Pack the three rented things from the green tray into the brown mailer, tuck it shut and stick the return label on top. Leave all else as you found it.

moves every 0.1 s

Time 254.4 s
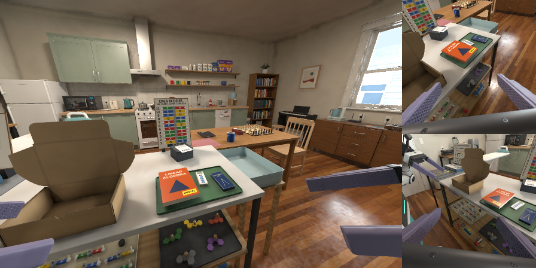C517 R547541292415541532542519589128e627583253 L439547287540560569588496453128e367565226 E491517

hold
R500498500 L500498500
R500493500e500493500 L500493500e500493500
R500487500e499487500 L500487500e500487500
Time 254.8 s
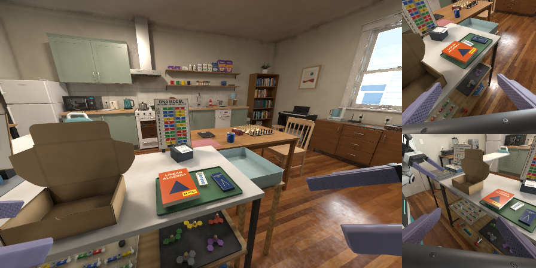C517 R547541292414541532542519589128e627584253 L439546287540560569588496453128e367566226 E491517

R500482500e499482500 L500482500e500482500
R500477500e501477500 L500477500e499476500
R500474500e503473501 L500473500e498472499
R500477500e502476500 L500476500e499475499
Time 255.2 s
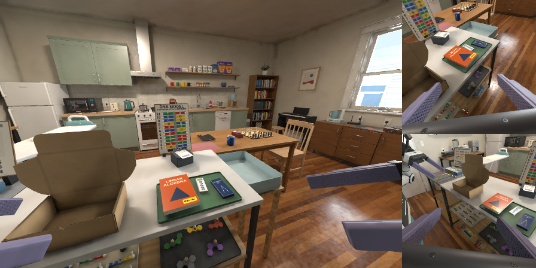C517 R547539292415541532542519589128e628582254 L439545287540560569588496453128e367564225 E491517

R500480500e500480500 L500480500e500480500
R500480500e499481500 L500481500e500481500
R500480500e499481500 L500481500e500481500
R500480500e499481500 L500480500e500480500
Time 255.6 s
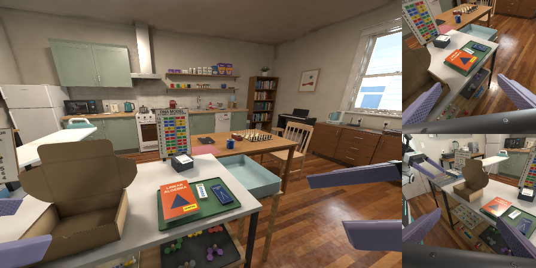C517 R547539292415541532542519589128e628582254 L439545287540560569588496453128e367564225 E491517

R500479500e500479500 L500479500e500479500
R500479500e501478500 L500478500e500478500
R500481500e500481500 L500480500e500480501
R500482500e499482500 L500482500e500482500
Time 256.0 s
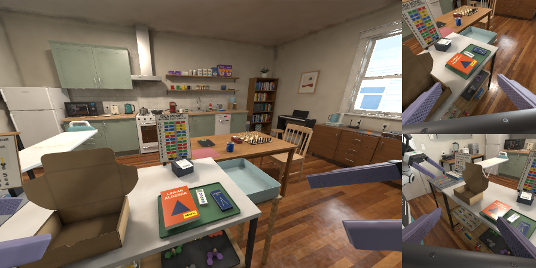C517 R547539292415541532542519589128e628582254 L439545287540560569588496453128e367564225 E491517

R500481500e500481500 L501481500e500481500
R500481500e500481500 L500482500e500482500
R500485500e498486499 L500485500e501487501
R500491500e496493499 L500491500e502493502
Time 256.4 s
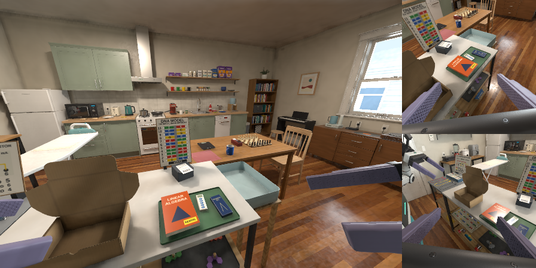C517 R547540292415541532542519589128e628582253 L439546287540560569588496453128e367564226 E491517

hold
hold
hold
hold
hold
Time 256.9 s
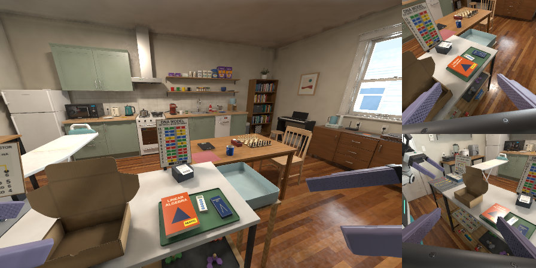C517 R547541292415541532542519589128e627583253 L439547287540560569588496453128e367565226 E491517

B500500501
B500500506
B500500514
B500500522
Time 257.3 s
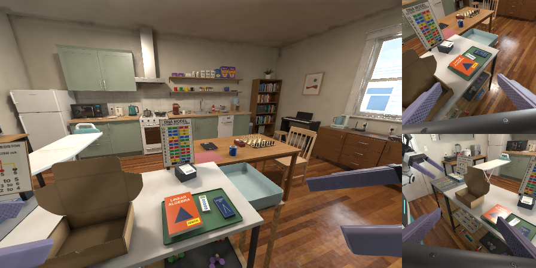C517 R547541292414541532542519589128e627583252 L439547287540560569588496453128e367565227 E491517

R499500500 B500500529
B500500537
B500500544
B500500550
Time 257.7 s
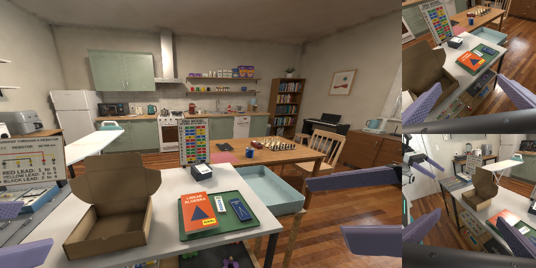C517 R546541292415541532542519589128e628583251 L439547287540560569588496453128e368565228 E491517

L499500499 B500500556
B500500562
B500500567
R499500501 B500500571
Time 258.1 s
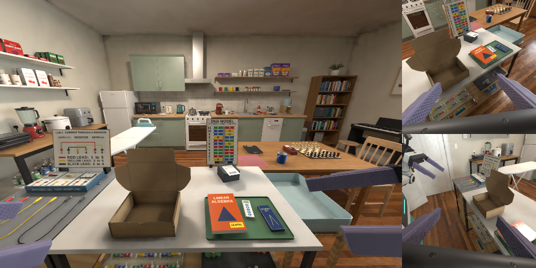C517 R546541292414541532542519589128e628583250 L439547287540560569588496453128e368565230 E491517

B500500575
B500500577
B500500579
B500500581
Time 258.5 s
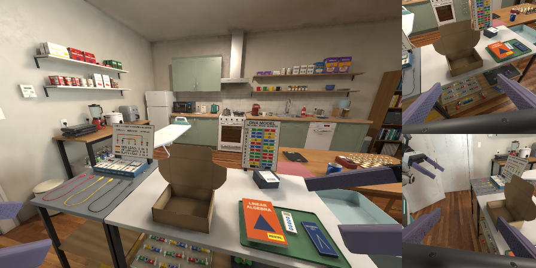C517 R546541292414541532542519589128e628583249 L438547287540560569588496453128e368565230 E491517

B500500581
B500500580
B500500579
B500500578
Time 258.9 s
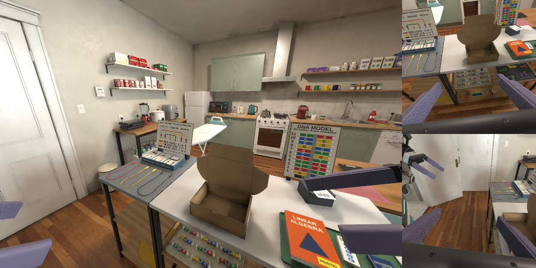C517 R546541292414541532542519589128e628583250 L438547287540560569588496453128e368565230 E491517

B500500575
B500500571
B500500567
B500500562
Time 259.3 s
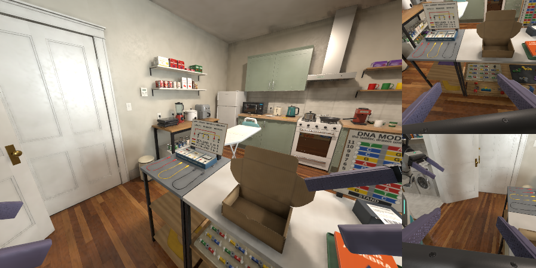C517 R546541292414541532542519589128e628583250 L438547287540560569588496453128e368565229 E491517

B500500557
B500500551
R501500499 B500500544
B500500537
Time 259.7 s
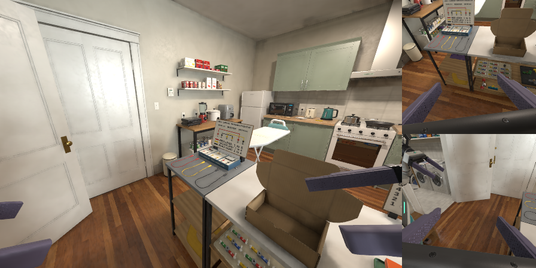C517 R546541292415541532542519589128e628583252 L439547287540560569588496453128e368565228 E491517

B500500529
L501500501 B500500522
B500500514
R501499500 B500500507
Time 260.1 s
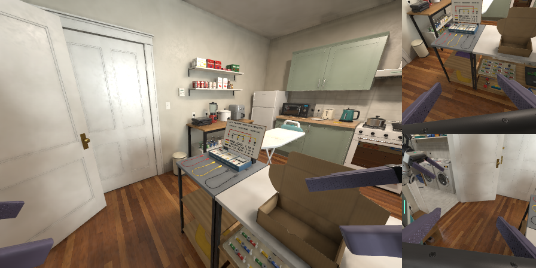C517 R546541292415541532542519589128e627583253 L439547287540560569588496453128e367565226 E491517

B505500501
B514500499
R500501502 B526500500
B537500500
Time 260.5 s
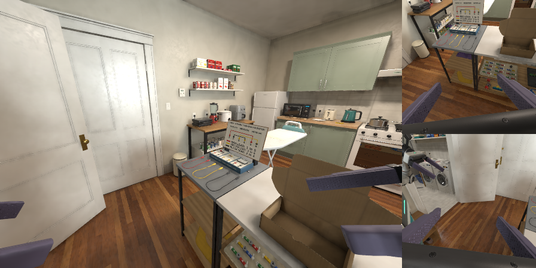C516 R547541292415541532542518589128e627583252 L439547287540560569588496453128e368565224 E491517

B547500500
B554500500
B560500500
B563500500
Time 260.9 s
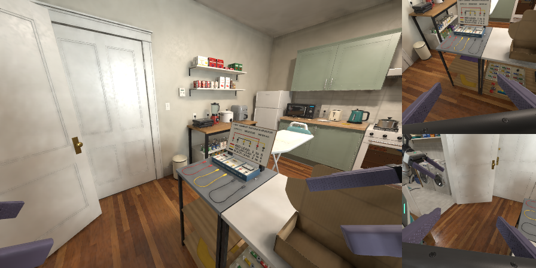C517 R547541292415541532542518589128e628583250 L439547287540560569588496453128e368565222 E491517

B564500500
B562500500
B558500499
B552500499
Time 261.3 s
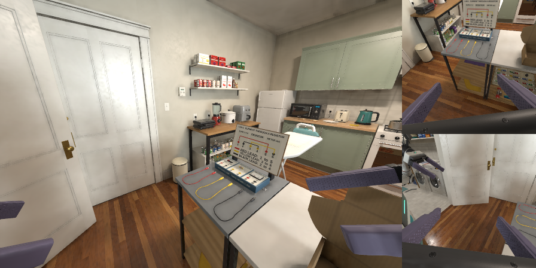C517 R547541292415541532542519589128e628583250 L439547287540560569588496453128e368565222 E491517

B545500500
B536500500
B526500500
B514500500
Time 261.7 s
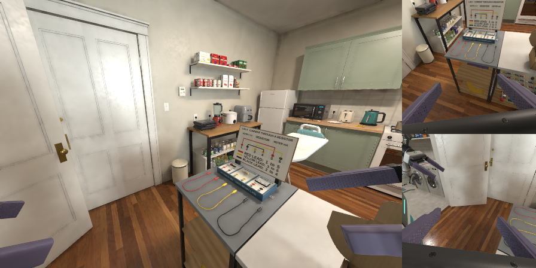C517 R547541292415541532542519589128e627583252 L439547287540560569588496453128e368565224 E491517

B504500499
B499500493
B499500485
B500500476
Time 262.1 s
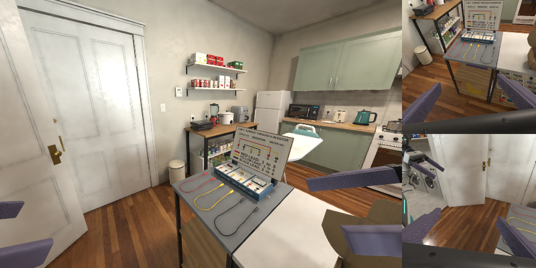C516 R547541292415541532542518589128e627583254 L439547287540560569588496453128e367565226 E491517

B500500468
L501500501 B501500460
R501500499 B501500453
B500500446
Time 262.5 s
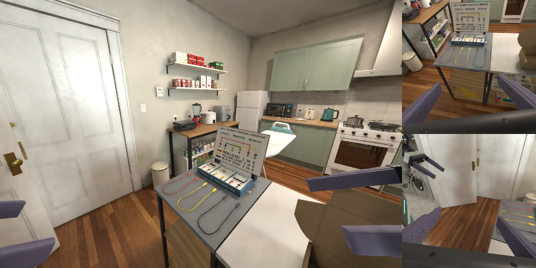C517 R547541292415541532542518589128e627583253 L439547287540560569588496453128e367565226 E491517

B500500440
B500500435
R500500500 B500500430
B500500426
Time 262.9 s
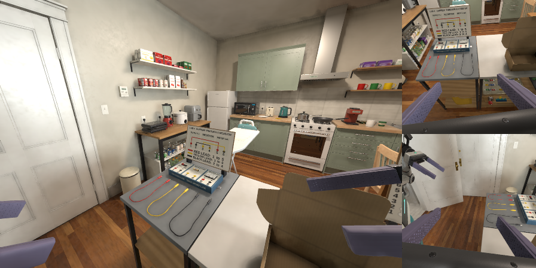C517 R547541292415541532542519589128e626583257 L439547287540560569588496453128e367565222 E491517

B500500423
B500500422
B500500421
B500500420
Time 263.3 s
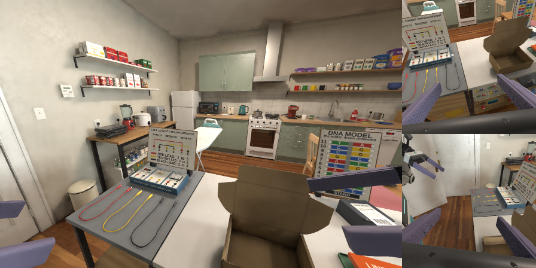C517 R547541292415541532542519589128e625583257 L439547287540560569588496453128e367565221 E491517

B500500420
B500500422
B500500424
B500500428
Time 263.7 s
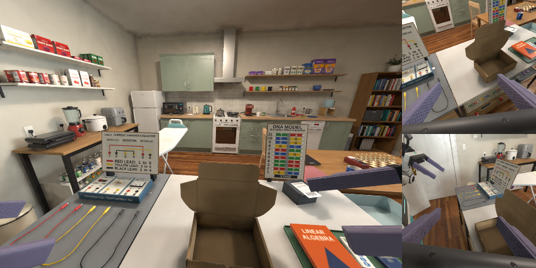C517 R547541292415541532542519589128e626583257 L439547287540560569588496453128e367565222 E491517

B500500432
B500500437
B500500442
B500500449
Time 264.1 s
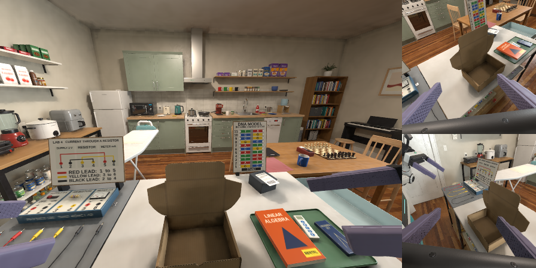C517 R547541292415541532542519589128e626583256 L439547287540560569588496453128e367565223 E491517

B500500456
B500500463
B500500470
R499500500 B500500479
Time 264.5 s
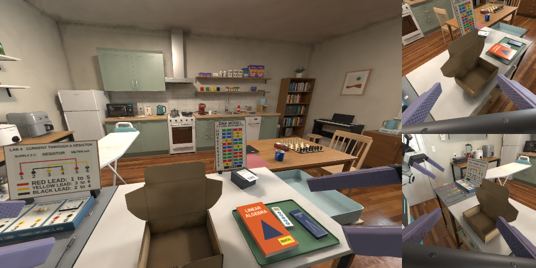C517 R547541292415541532542519589128e626583254 L439547287540560569588496453128e367565225 E491517

B500500488
L499500499 B500500495
hold
hold
hold
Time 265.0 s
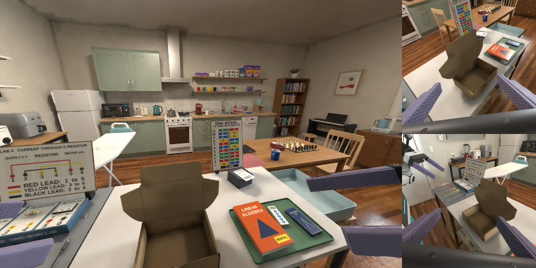C517 R547541292415541532542519589128e627583253 L439547287540560569588496453128e367565226 E491517

E497510
E490535
E482567
E475591
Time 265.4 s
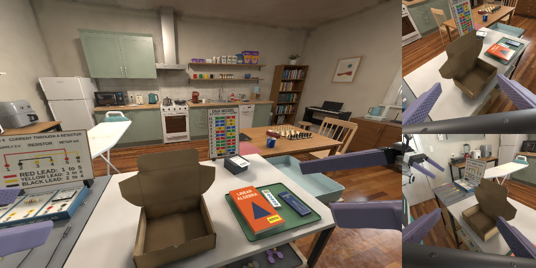C521 R545539293414541530540519590128e626581256 L437545286538560570589496455128e367563223 E489521

E474596
E478579
hold
hold
